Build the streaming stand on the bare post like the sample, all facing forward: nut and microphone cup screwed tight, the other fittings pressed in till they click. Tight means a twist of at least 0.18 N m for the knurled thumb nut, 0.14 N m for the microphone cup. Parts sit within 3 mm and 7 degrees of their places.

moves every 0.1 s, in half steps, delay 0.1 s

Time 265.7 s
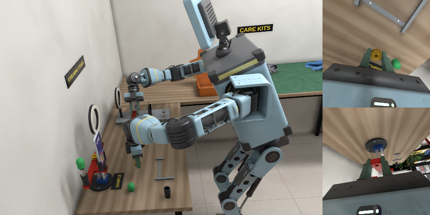C528 R446693598500577436600500500026e512662670 L457706509499600501532501405029e507631454

L525426573498448499500e481458531
L514432582498446499500e473460547
R500500500500498500500 L498440591500446500500e467468562
L486450595501446498500e464474577
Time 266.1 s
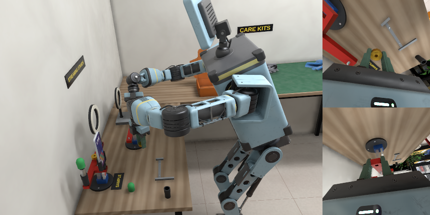C528 R446693598500577436600500500026e512662670 L460691527499600500567500426029e502623463

L476458598501446498500e465482585
L469466598500446500500e468484597
L464472599500446500500e472488604
L461472599499446502500e480492607
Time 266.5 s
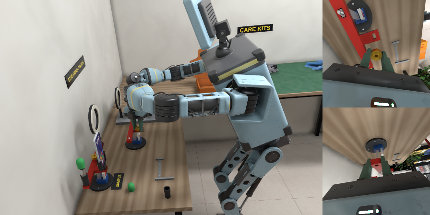C528 R446693598500577436600500500026e512661670 L454684545500600500589500454029e496620478

L462480598500448500500
L463486593502452501500
L472496573502460501500
L482506548501472503500
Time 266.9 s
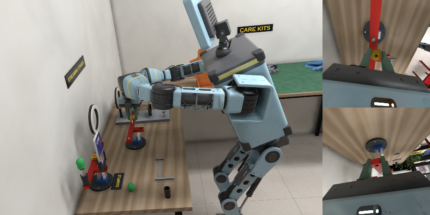C528 R446693598501577436600500500026e512661670 L446680567500600500600500493029e493620507

L490508522499486502500
hold
hold
hold
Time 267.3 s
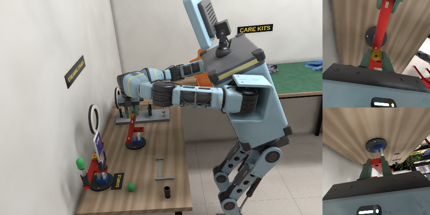C528 R446693598501577436600500500026e512661670 L444681570500600499600500500029e493621511

hold
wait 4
L498512499
L498524499
L499528497
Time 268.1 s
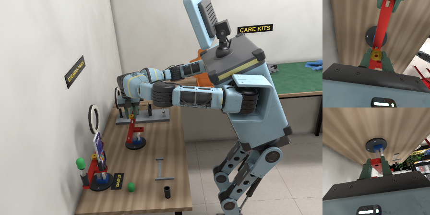C528 R446693598500577436600500500026e512661670 L444684570500600500600500499029e493623511

L501524498
L500514500
hold
hold
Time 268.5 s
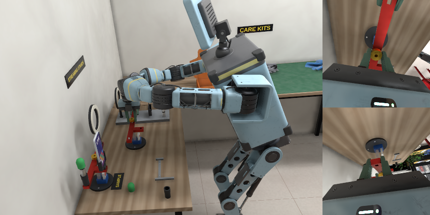C528 R446693598500577436600500500026e512661670 L444687570500600499600500499029e493624511

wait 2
L498500499
L498502499500506500500
L498502499500544500500
L498502499500586500500
L498502499500606500500
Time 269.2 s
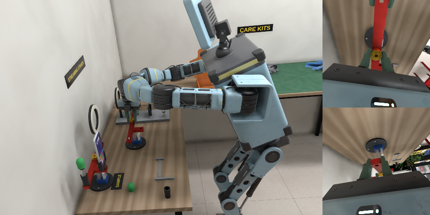C528 R446693598500577436600500500026e512661670 L444687570500600499597500477029e493625511

L498502499500610500500
L498502499502610501500
L498502499502610501500
L498502499500608500500
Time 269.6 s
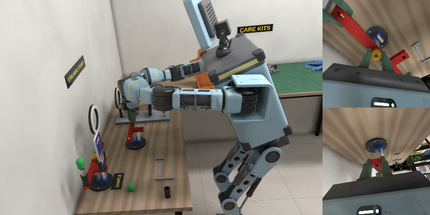C528 R446693598500577436600500500026e512661670 L444687570500600500540500409029e493626511

L498500499500608500500
L498500499502610501500
L498500499502610501500
L498500499500608500500
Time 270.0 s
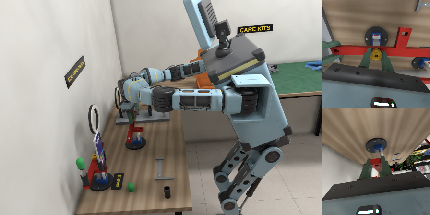C528 R446693598500577436600500500026e512661670 L444687570500600500461500408029e493627511

L498500499500608500500
L500500500502608501500
L500500500500610500500
L500500500500610500500
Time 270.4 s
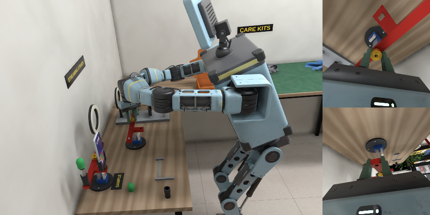C528 R446693598500577436600500500026e512661670 L444687570500600499406500466029e493628511

L500500500500608500500
L500500500500608500500
L500500500501610498500
L500500500500610500500
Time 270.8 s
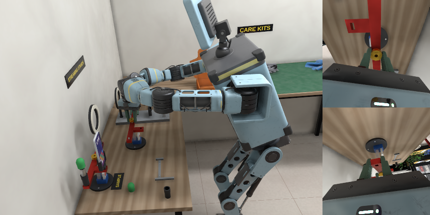C528 R446693598500577436600500500026e512661670 L444687570500600499411500545029e493629511

L500500500500608500500
L500500500500608500500
L500500500500608500500
L500500500500610500500
